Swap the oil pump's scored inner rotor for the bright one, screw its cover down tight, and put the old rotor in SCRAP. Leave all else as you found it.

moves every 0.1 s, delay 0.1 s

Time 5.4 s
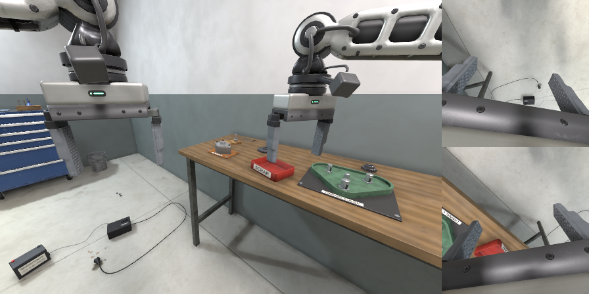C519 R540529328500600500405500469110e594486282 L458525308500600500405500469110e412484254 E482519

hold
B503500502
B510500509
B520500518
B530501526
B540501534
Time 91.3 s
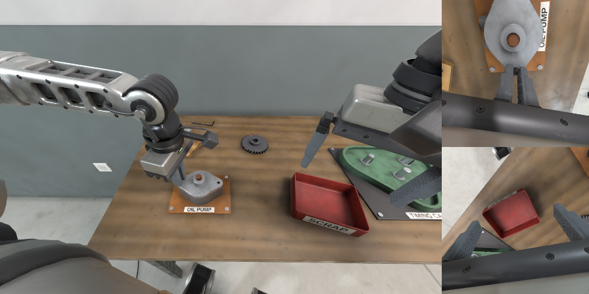C544 R548548286500600500417500555110e611498252 L474580307499600500493500400009e403516311 E519544

L502500500500441499500e499496499
L501500500500442499500
L501500500500441500500
L501500500500441500500
L501500500500441500500e501497500
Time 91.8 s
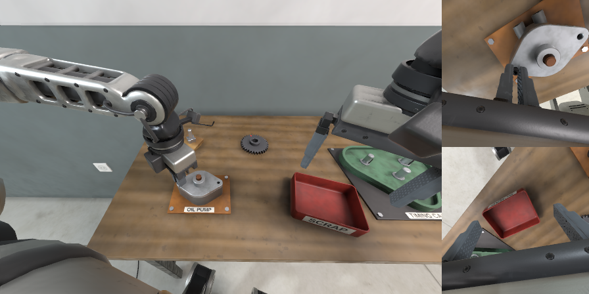C544 R548548286500600500417500555110e611498251 L474579307500600500586500449009e403516310 E519544

L501500501501441500500
L501500501500441500500
L500500501500441499500
L500500500500441500500e499495499
L500500500500441500500
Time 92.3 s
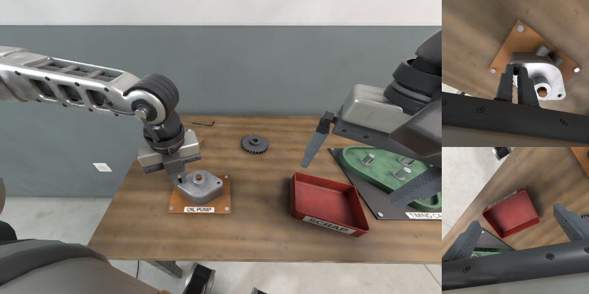C544 R548548286500600500417500555110e611498251 L474579307500600500584500554009e402514310 E519544

L500500500500446500500
L500498500500466500500
L500497500
L500497500500498500500
L500497500
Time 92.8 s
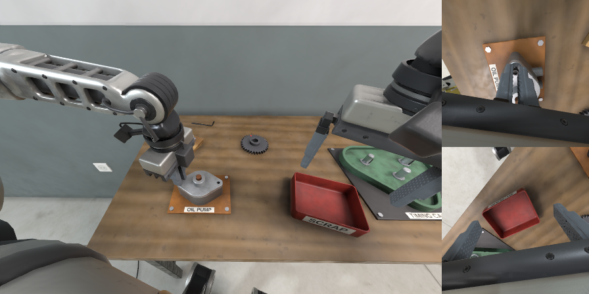C544 R548548286500600500417500555110e611498251 L474579307500600500536500593009e402513310 E519544

hold
L500499500
hold
hold
L500494500
L500488501500501500500
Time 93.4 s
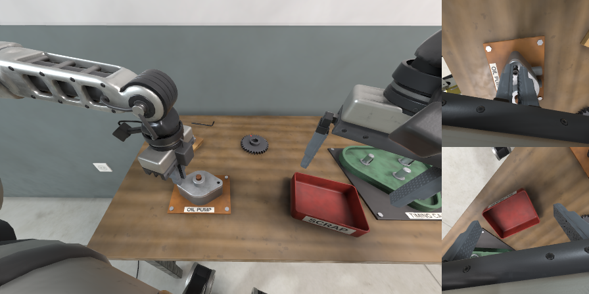C544 R548548286500600500417500555110e611498251 L474577307500600500536500593009e402513310 E519544

L498485508500507500500
L495486517500515500500
L491492531500527500500
L488497542500537501500e493503496
L487500547501542501500e496503498
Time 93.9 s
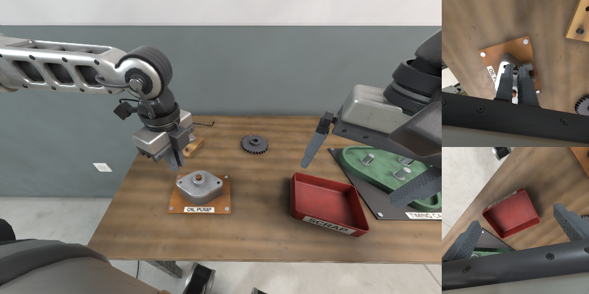C544 R548548286500600500417500555110e611498252 L471571317500600499562500578009e399513307 E519544

L487500549501543500500e498504500
L487500549500543500500e502504503
L487501547501544500500e505504505
L489507538501545500500e505504505
L492513528501545500500
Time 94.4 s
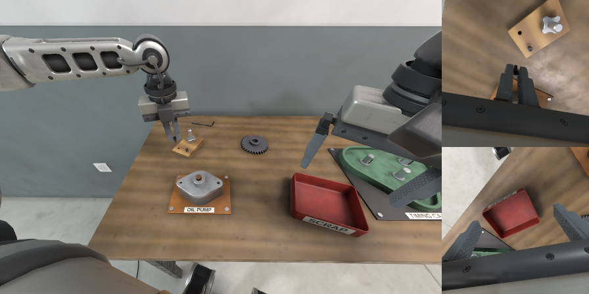C544 R548548286500600500417500555110e611498251 L464572342500600499600500509009e401516309 E519544

L496517515501542500500
L499520505501539500500
L500521501501536500500
L500520500500533500500
L500515499500526500500
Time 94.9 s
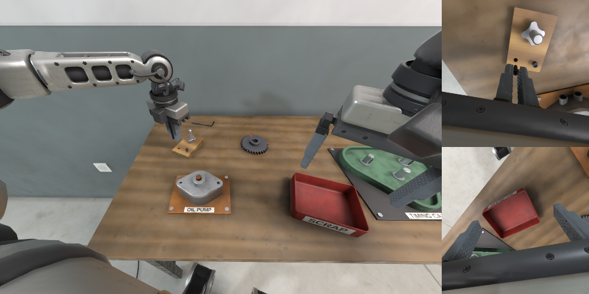C544 R548548286500600500417500555110e611498251 L462582348500600500580500439009e401520310 E519544

L501510500500517500500
L500505500500509500500
L500502500
hold
hold
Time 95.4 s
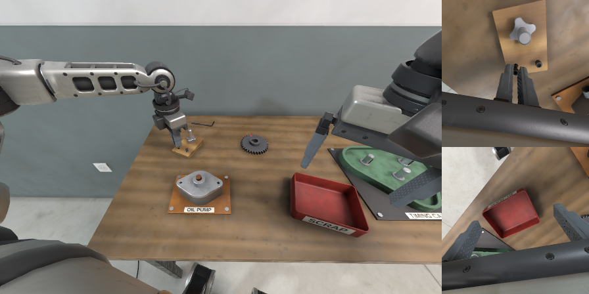C544 R548548286500600500417500555110e611498252 L463586348500600500564500423009e402521311 E519544

L500501499
L499503499
L499505500
L500506500
L500506500
L500505500
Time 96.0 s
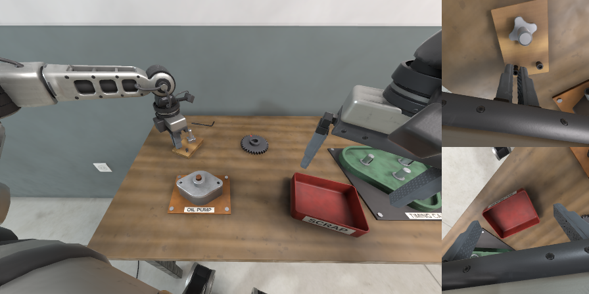C544 R548548286500600500417500555110e611498251 L462588348500600500564500423009e401522311 E519544

L500503500
L500501500500500500510
hold
hold
hold
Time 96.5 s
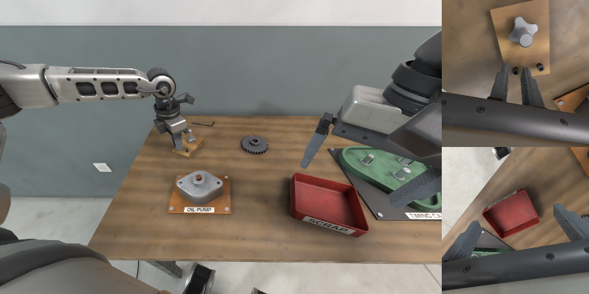C544 R548548286500600500417500555110e611498251 L462589348500600500564500423019e402522311 E519544

L500499500
L500493500e501494500
L500486500
L500478500
R499500500500501500460 L499473499500500500513
R494501502500501500460 L498471498
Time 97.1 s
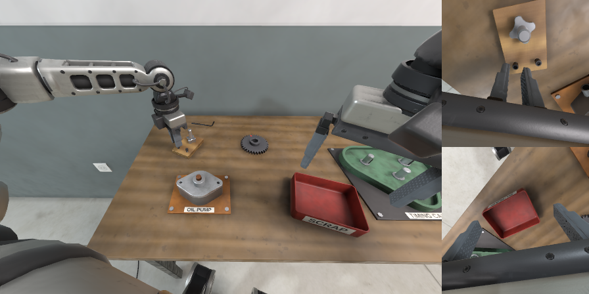C544 R548548286500600500417500555110e611498252 L462582348500600500564500423023e401519310 E519544

R487503504500500500460 L496473496500503500500
R476506508500500500481 L493480494500518500500
R466508512500500500500 L490487491499535500500
R459510514 L487492488500544500500
R456510515e463493532 L485493486500547500500e486501486
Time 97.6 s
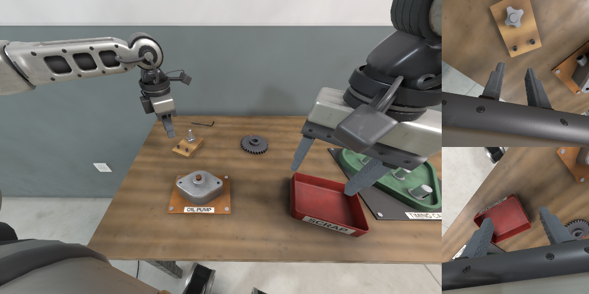C544 R536551290500600500417500556056e600496264 L459571344500600500533500406032e396518305 E519544

R456510514500500500500e460494529 L483493485500548501500e485501485
R456510515e459498527 L483494484500548501500e485503484
R455511515 L484494484500548500500e485505483
R455511515 L483494485499549500500e486504483
R456510515 L483494485499549500500
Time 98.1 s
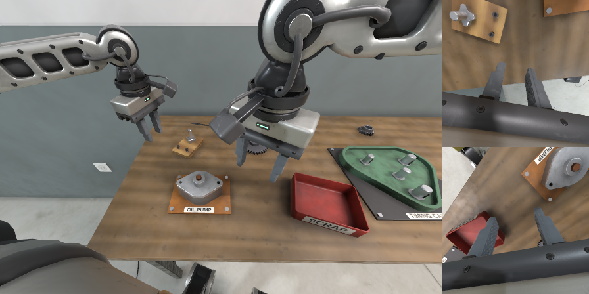C544 R511556298500600500417501556055e577495279 L450567336500600501446501416032e388519296 E519544

R456510515 L484494484500548500500
R458510514 L484493484500548500500
R463509512 L483494485500548501500
R473506509 L484494486500547501500
R483503506 L486494486500543500500
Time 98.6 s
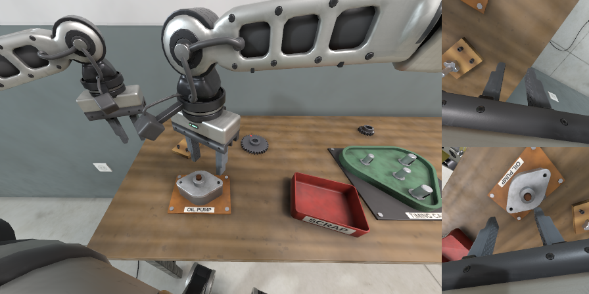C544 R489562306500600500417501556055e557500285 L440563327500600501400500490032e381524286 E519544

R493501503 L489496490499531500500
R498500501500500500500 L493498494499519501500
L497499497500510501500
hold
L500500500
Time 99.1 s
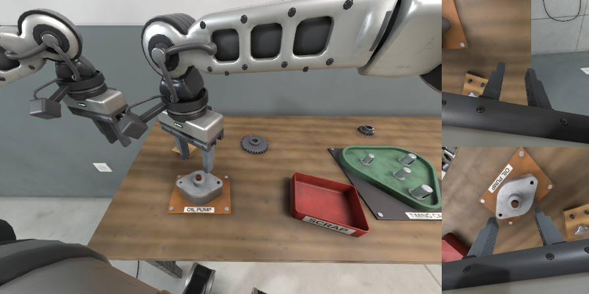C544 R486562307500600500417501556055e554500286 L436562323500600500405500533032e379525283 E519544

hold
R500501500500500500491
R500506500
R500513499
R500522499
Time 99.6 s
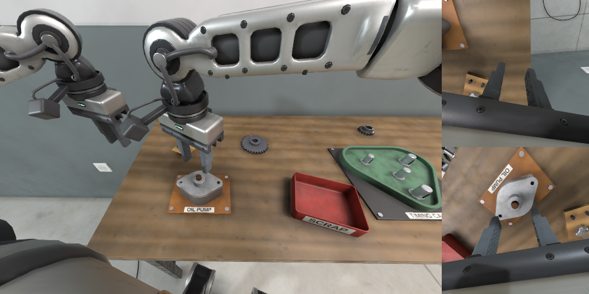C544 R486565307500600500417501556046e554501286 L436562323500600500405500532032e380525283 E519544

R500528499
R500527499
R500522500e498506502
R500516500
R500512500
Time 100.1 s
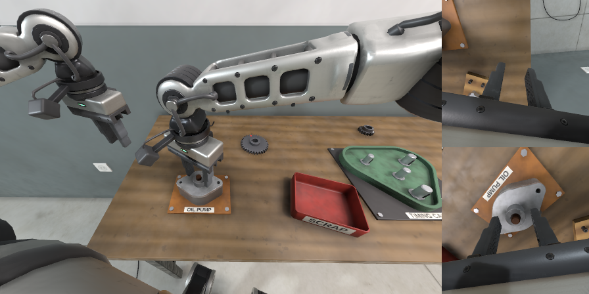C544 R486578306500600500417501556046e554506288 L436562323500600500405500532032e380525283 E519544

R500507500
hold
R500500500
R500500500500500500460
R500500500500500500460
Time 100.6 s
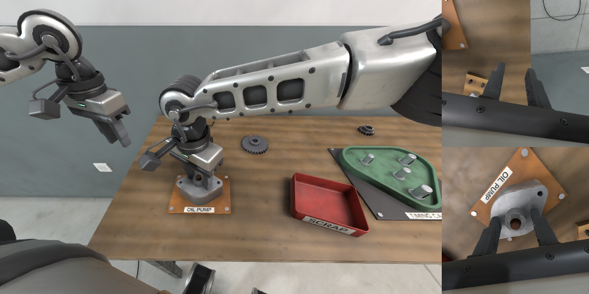C544 R486580306500600500417500556029e553507288 L436562323500600500405500532032e380525283 E519544

R500500500500500500471
hold
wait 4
R500493500
R500486501
R500479501
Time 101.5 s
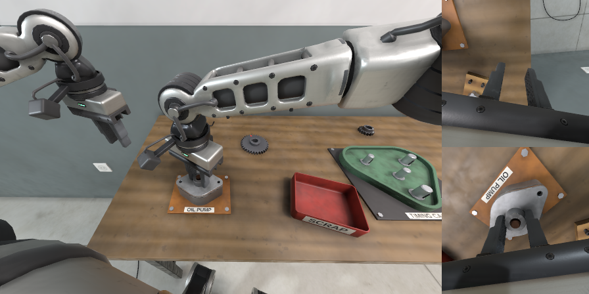C544 R486577306500600500417500556029e554506288 L436562323500600500405500532032e380525283 E519544

R501474501 L501500500
R501470500 L507500498
R504470499 L516501494
R519477496 L529502490
R536486493 L541502487
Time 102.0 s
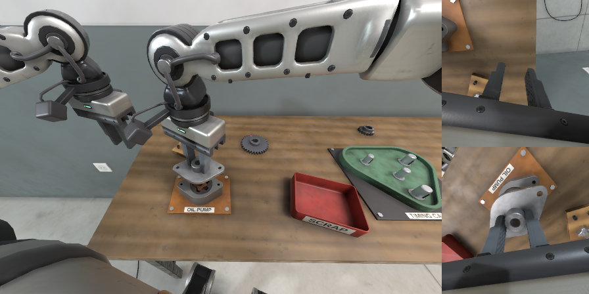C544 R490562306501600500417501556029e558499285 L443562321500600500405500532032e382523287 E519544

R547494491 L549502484e522482533
R550498490 L551502483e528479536
R551499489 L550502482e533479536
R551500489 L550503482e539482536
R551500489 L549503484e542483533
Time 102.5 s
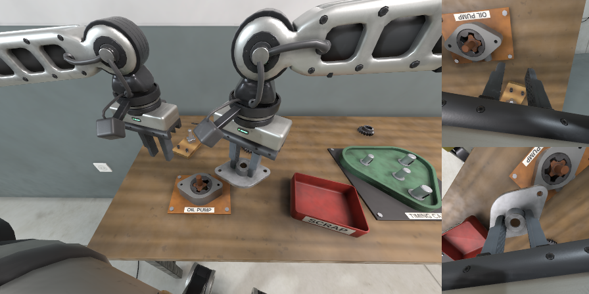C544 R516561300500600500417500556029e584498277 L470564312499600500405499532032e399513307 E519544

R551500490 L545502485e543485528
R552499490 L534501489e533491520
R552499489 L521501493e521494511
R551499489 L510501497
R551500490 L503500499500500499500
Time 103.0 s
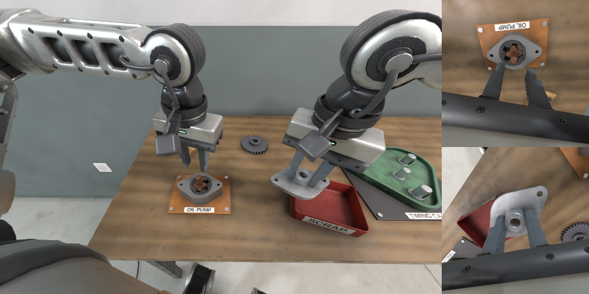C544 R545561295500600500417500556029e608502259 L486565307499600500405499532032e415508316 E519544

R551500490e530509459
R551499489
R550499489
R551500489
R551500490
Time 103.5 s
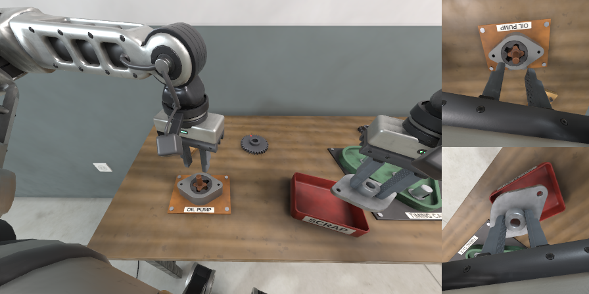C544 R573561289500600500417500556029e622509236 L486564307500600500405500532032e414508316 E519544

R551499490
R549499490e508511464
R545499491
R534499494
R521500497
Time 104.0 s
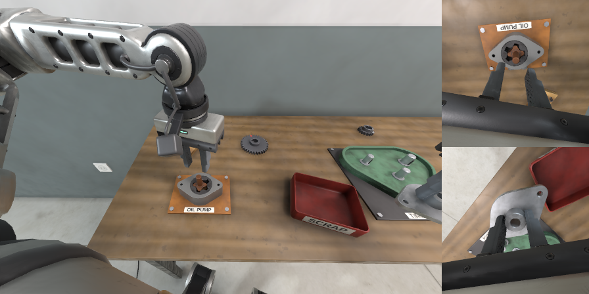C544 R597561284500600500417500556029e626516218 L486565307500600500405500532032e414508316 E519544

R510499499
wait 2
R499500500
hold
L500504500
L500510500
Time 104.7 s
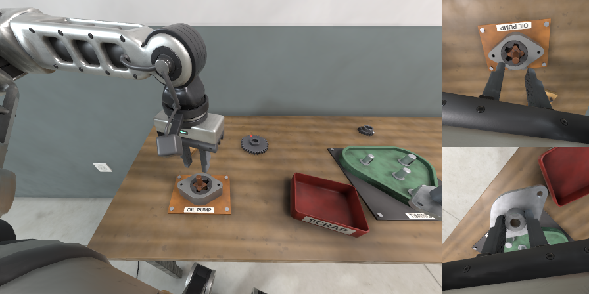C544 R600561283500600500417500556029e626517217 L486565307500600500405500532032e415508316 E519544

L500516500
L500519500
L499520500
L500520500
L500517500
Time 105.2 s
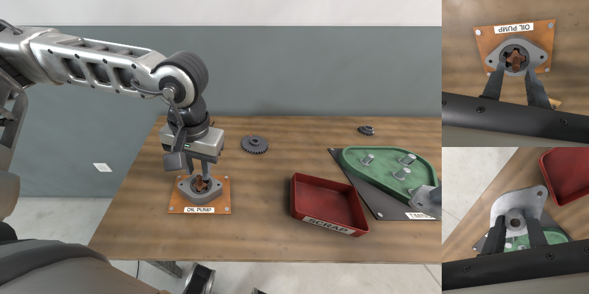C544 R600561283500600500417500556029e626517217 L486574307500600500405500532032e415513318 E519544

L500512499
L500506500
hold
L500500500
L500500500500500500468
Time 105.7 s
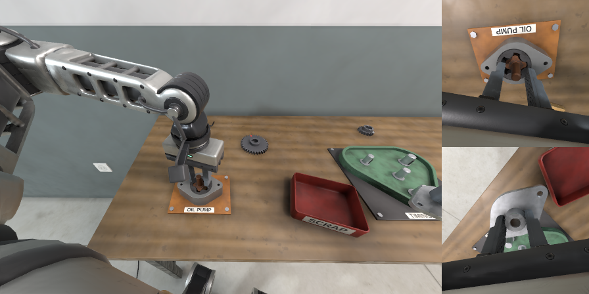C544 R600561283500600500417500556029e626517217 L486579307500600500405500532032e415515318 E519544

hold
hold
hold
hold
hold
L500493500
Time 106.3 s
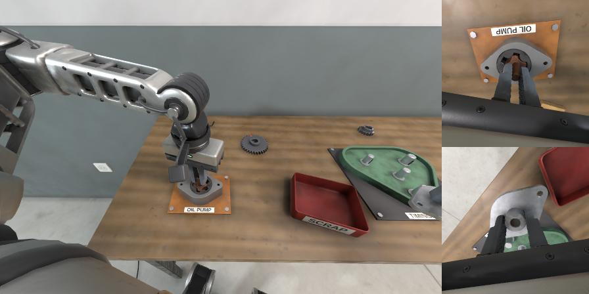C544 R600561283500600500417500556029e626517217 L486579307500600500405500532012e415515318 E519544

L500487500
R500499500 L500482500
L501478500e500488497
L510473499e509483500
L521473498e522480504
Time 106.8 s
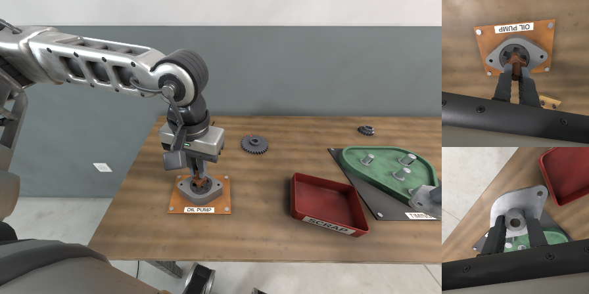C544 R600561283500600500417500556029e627517217 L488568306500600500405500532012e417509317 E519544

L536483496
L548495495
L554501495
L555502495
L554502494e555497502
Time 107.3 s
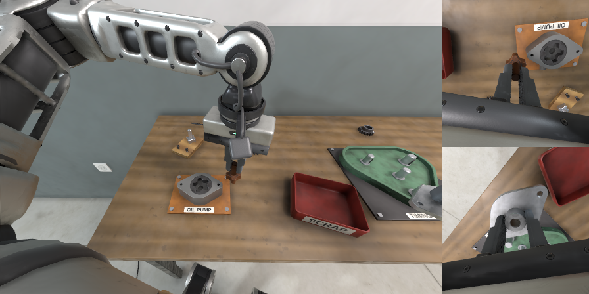C544 R600561283500600500417500556029e626517217 L513564304499600500405499532012e444504323 E519544

L554502494e554497497
L554501495e553500493
L554501496e552503490
L554501496e550505487
L553503495e549507483
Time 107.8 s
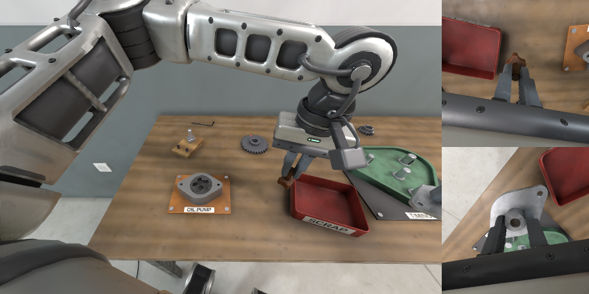C544 R600561283500600500417500556029e626517217 L542565301499600500405499532012e473505318 E519544

L548508496e544510482
L540514497e535512484
L524524499e522515491
L509531501e509517499
L501529502e503514502
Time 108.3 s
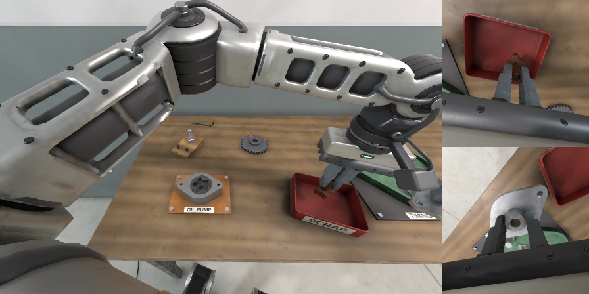C544 R600561283500600500417500556029e626517217 L559575299500600500405500532012e489512312 E519544

L500521501
L500515500
L499510500
L499505500
hold
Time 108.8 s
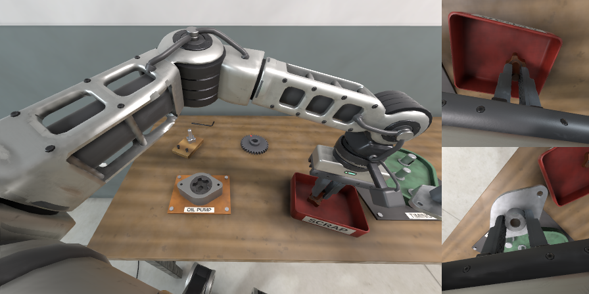C544 R600561283500600500417500556029e626517217 L559583299500600500405500532012e490516312 E519544

hold
L500500500500500500523
hold
hold
hold
L500499500
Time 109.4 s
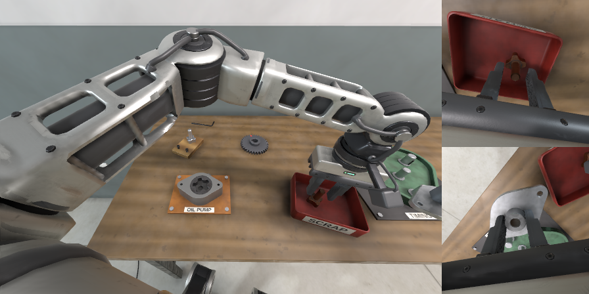C544 R600561283500600500417500556029e626517217 L559583299500600500405500532035e490516313 E519544

L500493500
L500486500500500500505
L497479502
L492476505
L480481513
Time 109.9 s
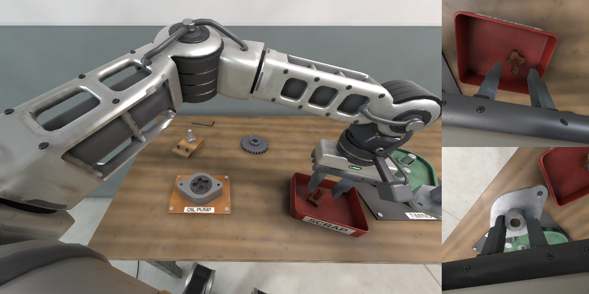C544 R600561283500600500417500556029e626517217 L559576300500600500405500532040e487511313 E519544

L468490522
L460494527
L457496528
L457496528
L457496528
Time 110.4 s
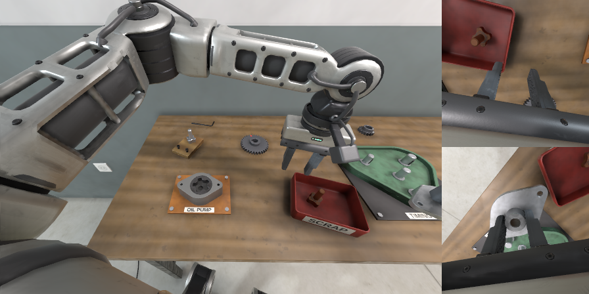C544 R600561283500600500417500556029e626517217 L539571313500600500405500532040e465509322 E519544

L457496528e457497507
L457496529e457497504
L457496529e458498501
L457496528
L458496528
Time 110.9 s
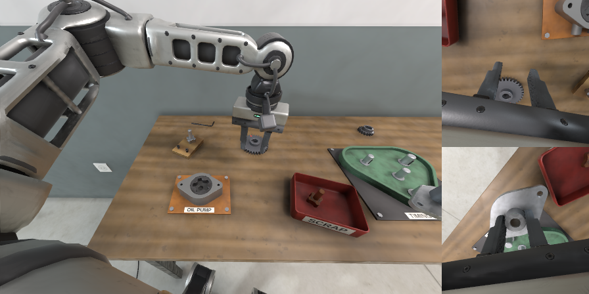C544 R600561283500600500417500556029e626517217 L516569328501600500405500532040e442508324 E519544

L457496528
L457496528
L457496528
L458496529
L458496529
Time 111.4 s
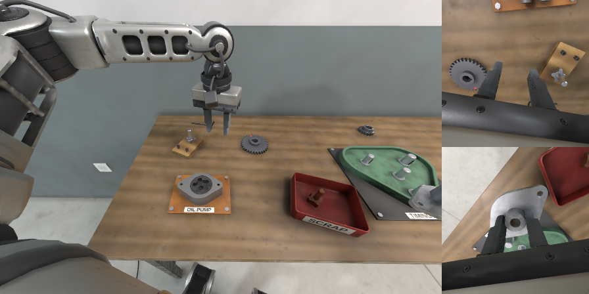C544 R600561283500600500417500556029e626517217 L492566344500600500405500532040e422511320 E519544

L459496527e476501490
L462496524e481499491
L472497518
L483499511
L493499506
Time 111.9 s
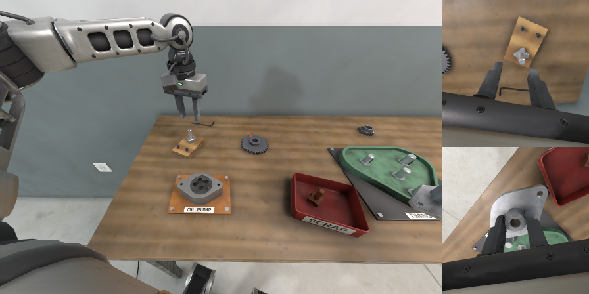C544 R600561283500600500417500556029e626517217 L474565356500600500405500532040e413512316 E519544

L498499502
L500500500
hold
L500501500
L500506500
L500514500500500500492
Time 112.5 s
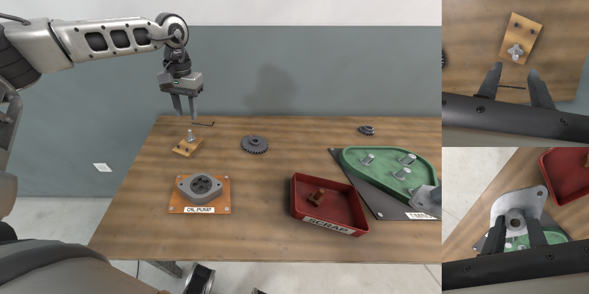C544 R600561283500600500417500556029e626517217 L472565357500600500405500532040e413512316 E519544

L500523501
L500528501
L500526500
L500522500
L500517500
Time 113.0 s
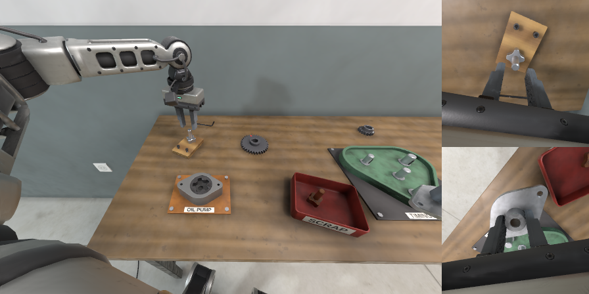C544 R600561283500600500417500556029e626517217 L472577357500600500405500532032e413518317 E519544

L500514500
L500508500
hold
hold
L500499500500500500468
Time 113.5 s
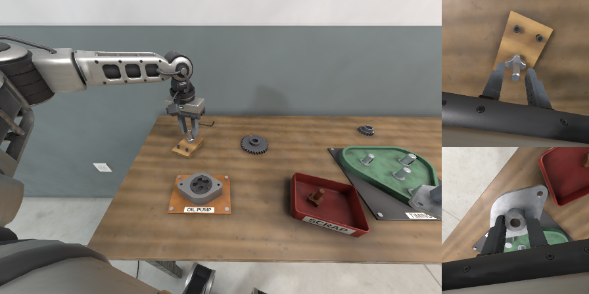C544 R600561283500600500417500556029e626517217 L472582358500600500405500532032e413519318 E519544

hold
hold
hold
hold
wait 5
L500495500
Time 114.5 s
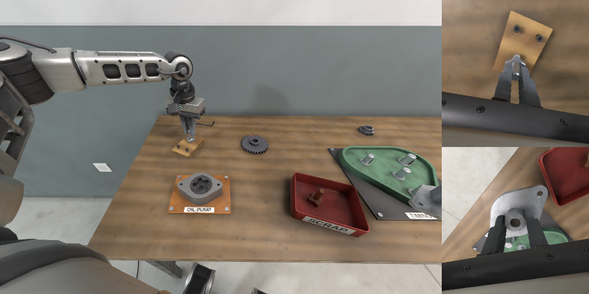C544 R600561283500600500417500556029e626517217 L472582358500600500405500532012e413519318 E519544

L500488500
L500479500
L500471498
L503466490500498500500e498484496
L506466479500497500500
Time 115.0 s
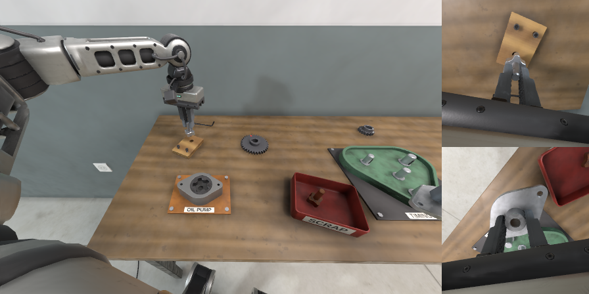C544 R600561283500600500417500556029e626517217 L473570356500600500405500531012e412514316 E519544

L509478466500495500500
L511492457500493500500
L512500453500492500500
L513500452499492500500
L513500452499492500500e501494499
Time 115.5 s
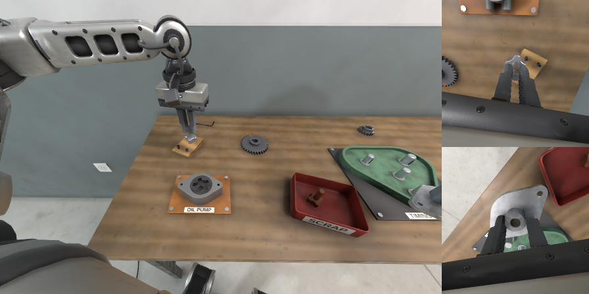C544 R600561283500600500417500556029e626517217 L479564333500600501402500519012e409511314 E519544

L513500452499492500500e504491500
L513500452499492500500e507491502
L512502455499493500500e509491503
L509508466500495500500
L506514478500496500500
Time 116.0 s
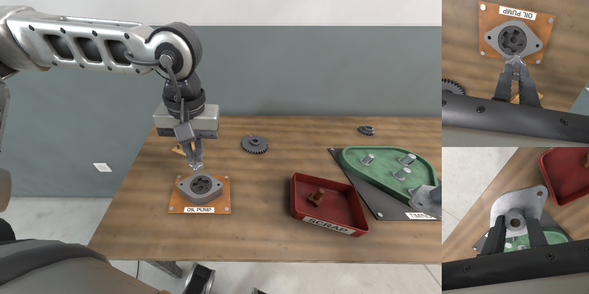C544 R600561283500600500417500556029e626517217 L485566310500600501400499506012e413507315 E519544

L504516489
L501514496
L500508500
hold
hold
